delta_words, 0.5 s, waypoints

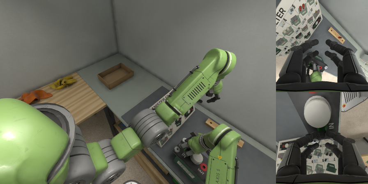R 252 653 219, -16 96 22, -85 -2 -52, 21, tips 19 -18 146, 18 19 146, -18 17 146, -18 -17 146. L 328 465 386, 28 94 20, 95 -24 -19, 18, tips 19 17 147, 18 -17 147, -18 -17 147, -18 17 146. Base. Camera 1636, 0 74 67, 100 0 0

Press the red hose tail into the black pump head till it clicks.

R right 4 up 51 away 1 cw 2 open 4t500498501i500501501m500504500r500496500 L right 0 open 1t500500500i500500500m500500500r500499500 B500500500
